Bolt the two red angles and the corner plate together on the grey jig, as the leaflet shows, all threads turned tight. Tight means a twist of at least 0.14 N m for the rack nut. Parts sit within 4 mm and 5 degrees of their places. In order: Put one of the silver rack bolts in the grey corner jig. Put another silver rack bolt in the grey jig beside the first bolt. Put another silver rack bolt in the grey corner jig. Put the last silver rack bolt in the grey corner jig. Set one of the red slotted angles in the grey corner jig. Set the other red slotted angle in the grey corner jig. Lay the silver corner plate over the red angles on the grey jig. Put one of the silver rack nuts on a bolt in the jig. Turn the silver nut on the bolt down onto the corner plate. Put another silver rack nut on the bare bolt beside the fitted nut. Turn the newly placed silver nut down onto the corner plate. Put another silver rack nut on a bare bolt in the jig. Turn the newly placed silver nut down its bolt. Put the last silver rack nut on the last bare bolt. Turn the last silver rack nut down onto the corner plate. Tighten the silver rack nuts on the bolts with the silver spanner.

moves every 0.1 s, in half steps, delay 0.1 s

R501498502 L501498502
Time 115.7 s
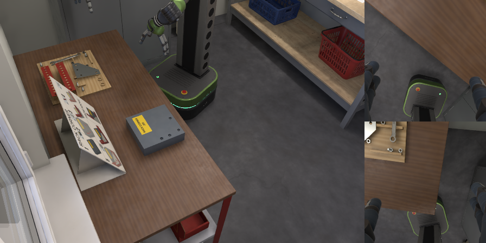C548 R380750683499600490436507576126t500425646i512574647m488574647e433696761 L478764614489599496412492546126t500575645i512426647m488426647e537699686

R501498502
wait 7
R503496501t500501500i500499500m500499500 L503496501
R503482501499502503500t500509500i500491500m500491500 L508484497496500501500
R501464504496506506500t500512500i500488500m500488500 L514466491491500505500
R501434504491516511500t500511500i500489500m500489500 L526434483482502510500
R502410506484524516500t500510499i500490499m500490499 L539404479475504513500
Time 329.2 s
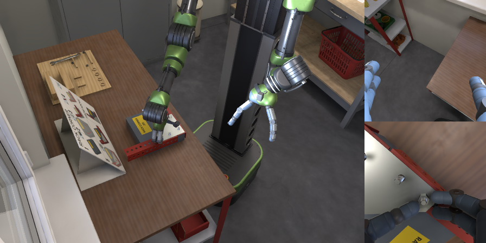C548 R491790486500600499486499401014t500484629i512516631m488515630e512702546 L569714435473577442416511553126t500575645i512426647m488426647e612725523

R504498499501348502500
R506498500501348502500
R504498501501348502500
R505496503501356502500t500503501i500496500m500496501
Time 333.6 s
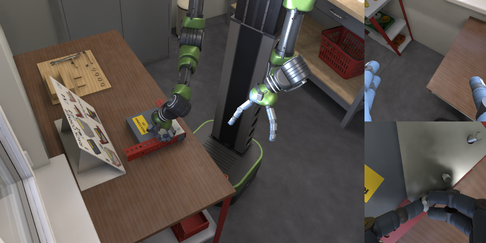C548 R492790484500600500597500475002t500490629i512511631m488509630e523715563 L569714435473577442416511553126t500575645i512426647m488426647e612725523

R497502505500546500500t500503498i500497498m500499499
R496500506500588500500i500496499
R494500506500622500500i500496499
R494500508500640500500
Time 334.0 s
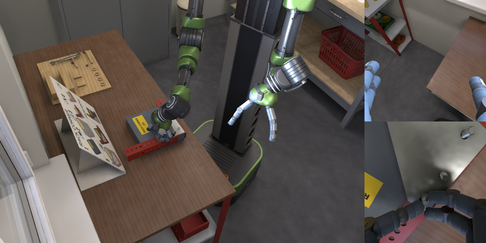C548 R492790485500600500591500459001t500490629i512512631m488505630e522714560 L569714435473577442416511553126t500575645i512426647m488426647e612725523

R494500508500646500500t500504498m500499499
R497500509502648499500t500505498i500495497
R497500511502650499500i500494497
R499500511502650499500
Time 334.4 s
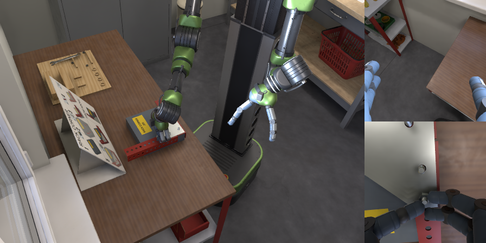C548 R491790485500600499540499408001t500491628i512512631m488505629e517706549 L569714435473577442416511553126t500575645i512426647m488426647e612725523

R502500512502650499500t500506497m500499499
R502500512501650497500t500507497i500493496m500498499
R503500509501650497500
R505500509501644497500t500505497i500494497
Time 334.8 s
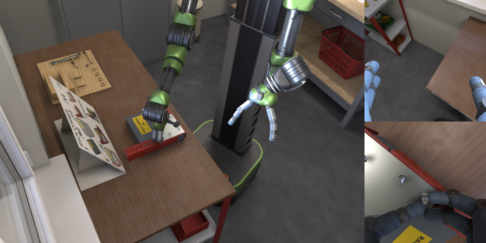C548 R491790487499600499464499407000t500491628i512512631m488504628e510702547 L569714435473577442416511553126t500575645i512426647m488426647e612725523

R504500507501608497500t500502499i500498499m500501500
R504500505499568498500t500499500i500501500m500502500
Rt500497500i500502500m500504501
Rt500496500i500504500m500505501
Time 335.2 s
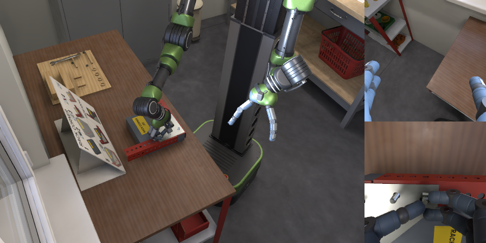C548 R491790487499600501418500442000t500491628i512512631m488504628e508706553 L569714435473577442416511553126t500575645i512426647m488426647e612725523

R501498502t500495500i500505500m500505500
Rt500495501i500503500m500507501
Ri500500499m500506502
Rm500505502
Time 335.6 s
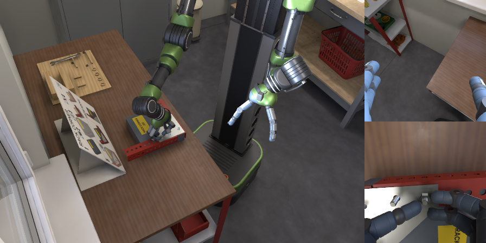C548 R492790487500600500414500450010t500486629i512517631m488510629e508708555 L569714435473577442416511553126t500575645i512426647m488426647e612725523

R501498502500492500500m500503501
R498498501500452500500t500499500
R497498497500406500500
R496498495500368500500
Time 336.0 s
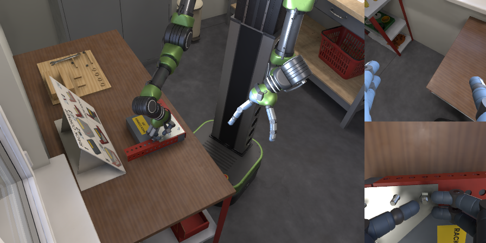C548 R491790487500600500416500446014t500484629i512516631m488515630e508707554 L569714435473577442416511553126t500575645i512426647m488426647e612725523

R499498496500348500500
R501498496502340499500
R503496497502336499500
R503496497503334501500
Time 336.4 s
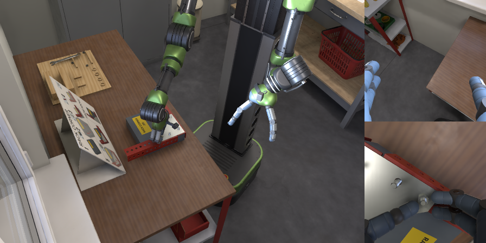C548 R491790486500600499462499407015t500483629i512516631m488515630e510702546 L569714435473577442416511553126t500575645i512426647m488426647e612725523

R504496499503334501500
R504498501501336502500
R506496500501336502500
R507498502501336502500
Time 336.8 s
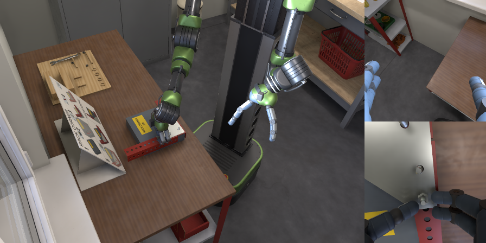C548 R491790485501600499546499411015t500483629i512516631m488515630e518707551 L569714435473577442416511553126t500575645i512426647m488426647e612725523

R505496503501344504500t500504500i500496500m500496500
R503496503501384504500t500505500i500495500m500495500
Ri500495500
Rt500505500i500495500m500495500
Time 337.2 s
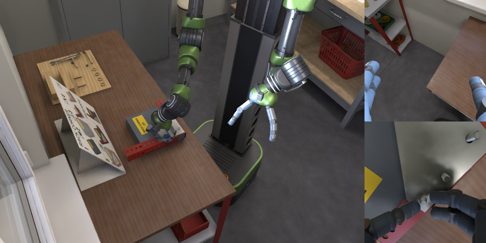C548 R492790484501600500598499482009t500486629i512513631m488513630e523716565 L569714435473577442416511553126t500575645i512426647m488426647e612725523

R501500502498492501500t500505500i500495500m500495500
R501500502498500501500t500505500i500500499m500495500
R499502504498512501500t500501500i500499499m500498500
R497502505500550500500t500502498i500496498m500499499
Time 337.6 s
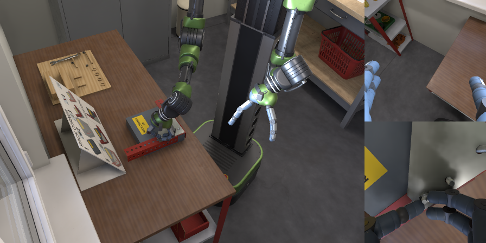C548 R492790484500600500600500494002t500490630i512511632m488508631e523717567 L569714435473577442416511553126t500575645i512426647m488426647e612725523

R496502506499596498500t500505496i500493497m500498498
R494502506499632498500t500507495i500491496m500496497
R494502508502652499500i500492496
R495502510502658499500
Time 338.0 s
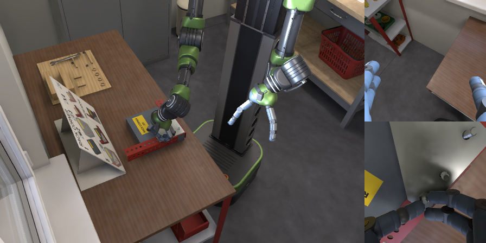C548 R492790484501600499591499459000t500491629i512512631m488505629e522714561 L569714435473577442416511553126t500575645i512426647m488426647e612725523

R495500510504662499500i500491496
R497500511504662499500
R500500513504664499500
R500500513504664499500
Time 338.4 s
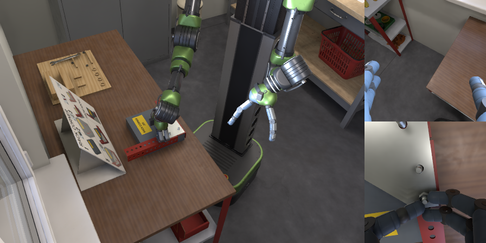C548 R491790485501600498532498405000t500491628i512512631m488503628e516705549 L569714435473577442416511553126t500575645i512426647m488426647e612725523

R502500512504664499500
R504500511502664499500
R506500511501656497500t500505497i500494497
R507500508501618497500t500502499i500498499
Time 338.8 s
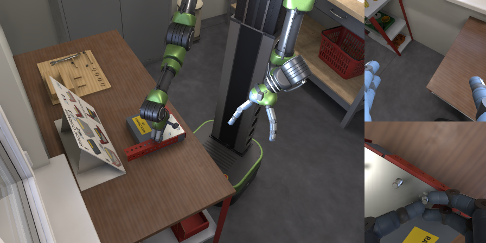C548 R491790487499600499451499413000t500491628i512511631m488503628e509703548 L569714435473577442416511553126t500575645i512426647m488426647e612725523

R504500505501574496500t500499500i500501500m500501500
R503500503501534497500t500498500i500502500m500502500
R501500502499504498500t500496500i500504500m500504500
R500498500500456500500t500495500i500505500m500505500
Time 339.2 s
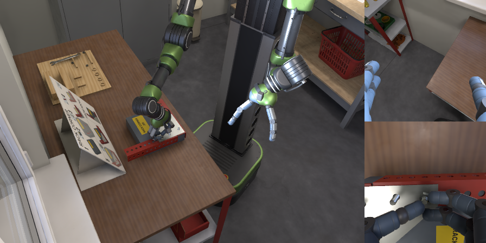C548 R491790487500600500415500447000t500491628i512512631m488503628e508707554 L569714435473577442416511553126t500575645i512426647m488426647e612725523

R497498499498406501500t500494501i500503500m500509502
R497498497500368500500t500496501i500501500m500509502
R499498496500348500500m500507502
R499496496502340499500
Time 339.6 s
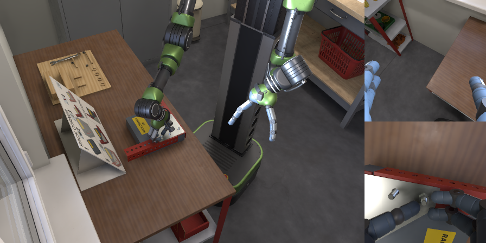C548 R491790487500600499430499429011t500485629i512516631m488510628e508704550 L569714435473577442416511553126t500575645i512426647m488426647e612725523

R503496495502336499500m500502501
R503496497503336501500
R504496499503336501500
R504498501501336502500
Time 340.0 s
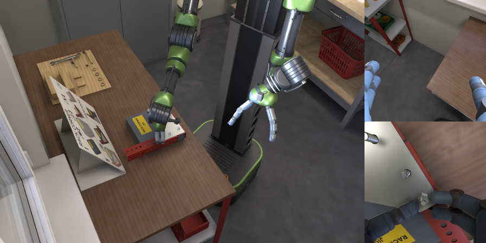C548 R491790485501600499516498401015t500483629i512516631m488515630e514703547 L569714435473577442416511553126t500575645i512426647m488426647e612725523

R506496500501336502500
R507498502501336502500
R507496502499344504500t500504501i500495500m500496501
R503496503499384504500
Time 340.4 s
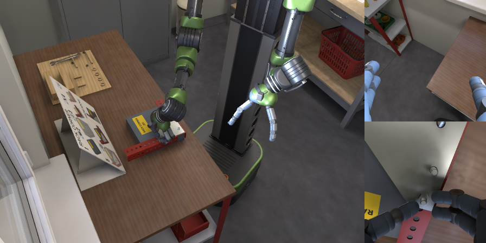C548 R492790484502600499578498438015t500483629i512516631m488515630e521712558 L570714435473577442416511553126t500575645i512426647m488426647e612725523

Rt500505500i500495500m500495500
Rt500505500i500495500m500494500
R501500502500494500500t500505500i500499500m500494500
Rt500505500m500495500
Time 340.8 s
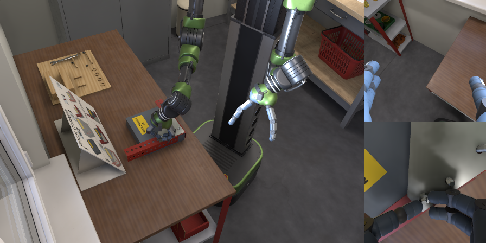C548 R492790484500600500600500493005t500489630i512512632m488510631e523717567 L569714435473577442416511553126t500575645i512426647m488426647e612725523

R499502504500512500500t500502499i500497498m500499499
R497502505500550500500t500504497i500493497m500499498
R497502505500594500500t500506495i500491495m500497497
R496502506500632500500t500507495i500490495m500496497
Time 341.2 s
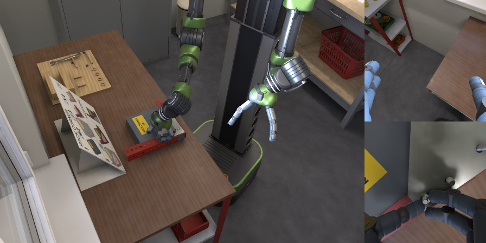C548 R492790484500600500599500488001t500491630i512513632m488506630e523717566 L569714435473577442416511553126t500575645i512426647m488426647e612725523

R494500506502652499500
R495500510502660499500
R496500512502662499500
R498500513502664499500
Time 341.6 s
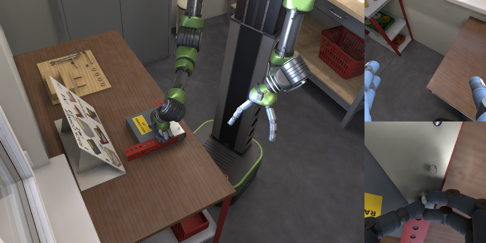C548 R491790485501600499568498426000t500491629i512511631m488503627e519709554 L569714435473577442416511553126t500575645i512426647m488426647e612725523

R501500515504664499500
R502500514504664499500
R504500513504662499500
R506500511503662497500
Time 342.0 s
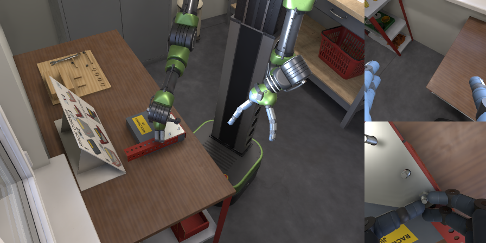C548 R491790486500600498501498400000t500491629i512511631m488503627e512702546 L569714435473577442416511553126t500575645i512426647m488426647e612725523

R508500510501656497500t500506497i500494497
R507500508501618496500t500502499i500498499
R506500504501574497500t500499500i500501500m500501500
Rt500497500i500502500m500502500
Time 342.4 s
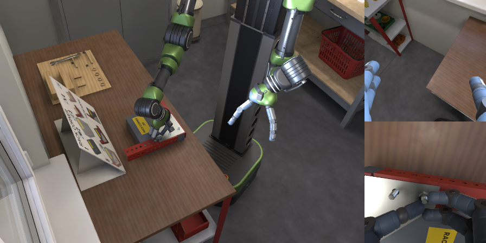C548 R491790487499600499422499437000t500491629i512512631m488503627e508706553 L569714435473577442416511553126t500575645i512426647m488426647e612725523

Rt500496500i500504500m500504500
R501498502t500495500i500505500m500505500
Rt500494501i500503500m500509502
Rt500496501i500501500m500509503
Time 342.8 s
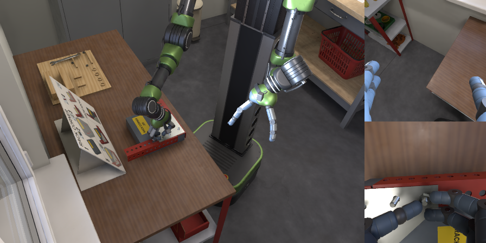C548 R492790487500600500414500449006t500487629i512515631m488506627e508707554 L569714435473577442416511553126t500575645i512426647m488426647e612725523

hold
R501498502500494500500
R498498501500458500500m500502501
R497498499500418500500
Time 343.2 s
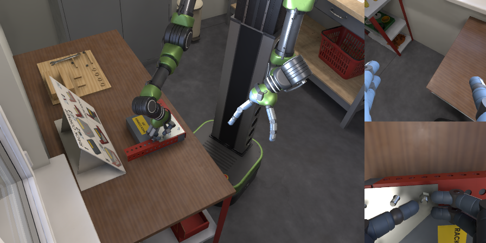C548 R491790487500600500414500449014t500483630i512516631m488514630e508707554 L569714435473577442416511553126t500575645i512426647m488426647e612725523

R497498497500382500500
R499498496500366500500
R499498498500358500500
R501498497502356499500
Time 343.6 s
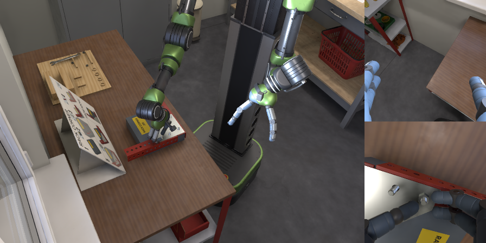C548 R491791486500600499448499415015t500483630i512516631m488515631e509702548 L569714435473577442416511553126t500575645i512426647m488426647e612725523

R501496497502356499500
R503496497503356501500
R504496499501356502500
R504498499501356502500
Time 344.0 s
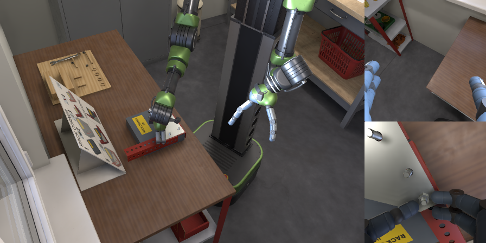C548 R491790485501600499519499402015t500483630i512516631m488515631e514703547 L569714435473577442416511553126t500575645i512426647m488426647e612725523

R504498501501356502500
R506498500501362502500t500504500i500496500m500496500
R503498503501398502500t500505500i500495500m500495500
Rt500505500i500495500m500495500
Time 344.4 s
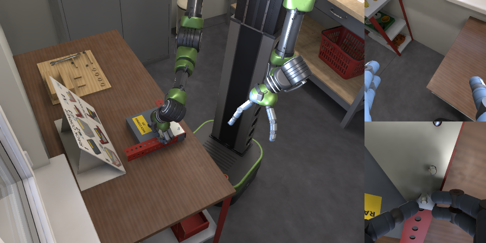C548 R492790484501600499581499441014t500484630i512515631m488515631e521711557 L569714435473577442416511553126t500575645i512426647m488426647e612725523

Rt500505500i500495500m500495500
R501498502501494502500t500505500i500495500m500495500
Rt500500499i500500499m500495500
R499500504500510500500t500501499i500498498m500499499
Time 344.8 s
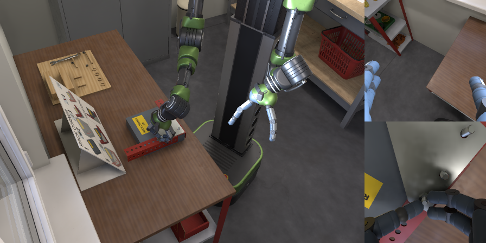C548 R492790484500600500593500464004t500489630i512511631m488509631e522714561 L569714435473577442416511553126t500575645i512426647m488426647e612725523

R497502505500544500500t500503498i500496498m500499499
R496500506499584498500t500504498
R496500508500616500500t500504498i500495498m500499499
R494500508500634500500t500504498
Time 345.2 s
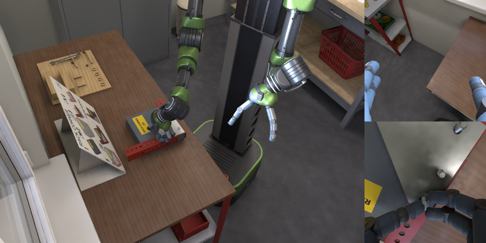C548 R492790485500600500586500449001t500491629i512511631m488506630e521712558 L569714435473577442416511553126t500575645i512426647m488426647e612725523

R497500509502640499500t500505498i500494497m500498499
R497500511502642499500t500505497
R499500511502642499500t500506497i500493497m500498499
R500498513502642499500i500493496
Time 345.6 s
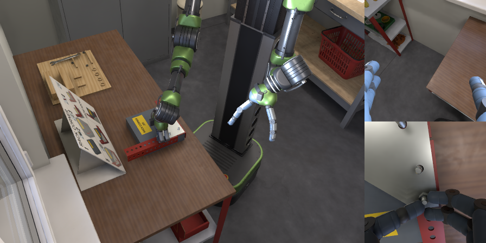C548 R491790485500600499542499409001t500491629i512511631m488505629e516704548 L569714435473577442416511553126t500575645i512426647m488426647e612725523

R502498512502642499500t500507497i500492496
R504498511501642497500
R505498509501642497500t500507496m500498499
R505500509499636498500t500505497i500493497m500499499
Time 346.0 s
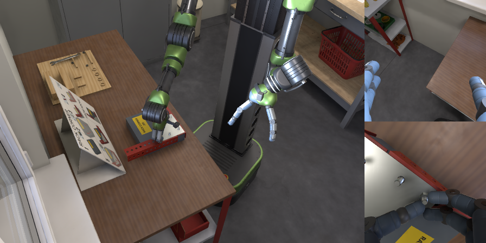C548 R491790487499600500461499408000t500491629i512512631m488504628e510702547 L569714435473577442416511553126t500575645i512426647m488426647e612725523

R504500507499604498500t500502499i500497499m500500499
R504498505499564498500t500499500i500501500m500502501
Rt500497500i500502500m500503501
R501500502499502498500t500496500i500504500m500505501
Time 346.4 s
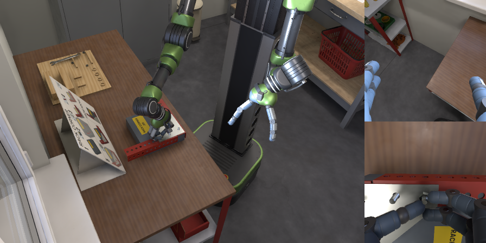C548 R491790487499600500416500445000t500491629i512512632m488503628e508707554 L569714435473577442416511553126t500575645i512426647m488426647e612725523

R497500499499460498500t500495500i500505500m500505500
R497498497500418500500t500495500i500503499m500509501
R497498497500384500500i500501499
R499496496500366500500t500498501m500506502
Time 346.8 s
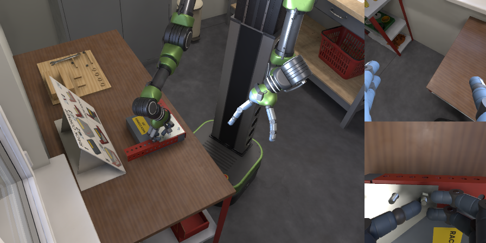C548 R491791487500600500423500436010t500486629i512516631m488509629e508705552 L569714435473577442416511553126t500575645i512426647m488426647e612725523

R499496498500358500500
R501496497500356500500
R501496497500356500500
R503498497501356502500
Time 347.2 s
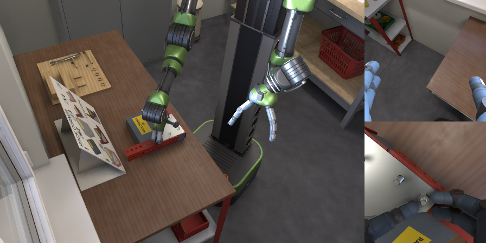C548 R491790486500600499483499401014t500484630i512516631m488515630e511701546 L569714435473577442416511553126t500575645i512426647m488426647e612725523

R504498499501356502500
R504498501501356502500
R504498501501356502500
R506496500501364504500t500504500i500496500m500496500
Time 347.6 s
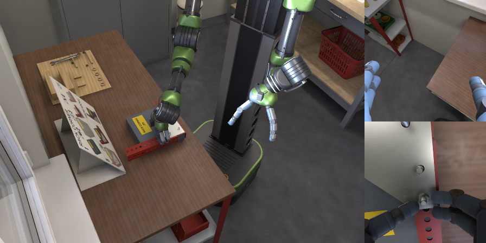C548 R491790485501600499554498416015t500484630i512516631m488515630e518707551 L569714435473577442416511553126t500575645i512426647m488426647e612725523

R503496503501398504500t500505500i500495500m500495500
Rt500505500i500495500m500495500
R499498504501476502500t500505500i500495500m500495500
Rt500505500i500495500m500495500
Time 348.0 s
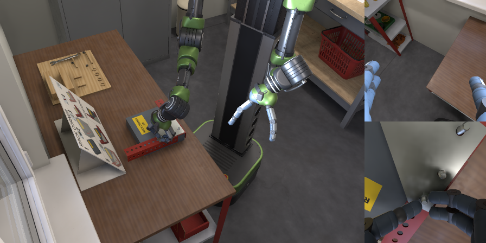C548 R492790484501600500591499459007t500487630i512513631m488512631e522714561 L569714435473577442416511553126t500575645i512426647m488426647e612725523

R501500502500502500500t500501500i500500499m500495500
R501500502500510500500t500502499i500498499m500500499
R499502503500544500500t500504497i500495497m500499499
R497500505500584500500t500507495i500493496m500497497
